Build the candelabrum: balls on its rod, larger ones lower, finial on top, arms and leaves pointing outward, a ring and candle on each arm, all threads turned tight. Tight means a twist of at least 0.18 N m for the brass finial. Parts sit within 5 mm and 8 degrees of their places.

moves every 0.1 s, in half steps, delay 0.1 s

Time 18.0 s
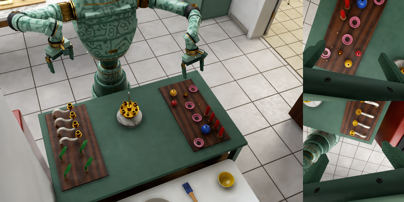C550 R407756515500600499439500421110e352723555 L576800548518594472416500446110e576756635

R500544500e497544495 L500542500e505542497
R500540500e499542496 L500540500e505540497
R497542501502500501500e498544493 L499542502e505544497
R499536502e497538495 L499536502e505540497
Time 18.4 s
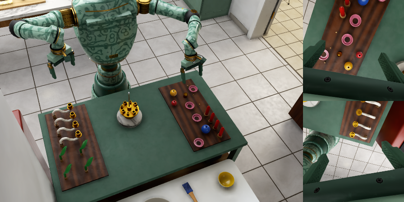C550 R407766514500600500439500421110e351732554 L576810548518594472416500446110e577765635

R500532500e499534496 L500532500e505534497
R499534502e497538495 L499536502e505536497
R499534502e497538495 L499534502e505536497
R500532500e497534497 L500530500e505534497
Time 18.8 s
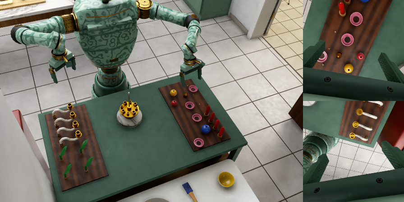C550 R407773514500600500439500421110e351741553 L576817548518594472416500446110e579774635

R499534502e497536497 L499532502e505536497
R499532502e497538497 L499532502e507536498
R499528502e499538496 L499530502e508538496
R499522502e499532496 L500524500e506532496
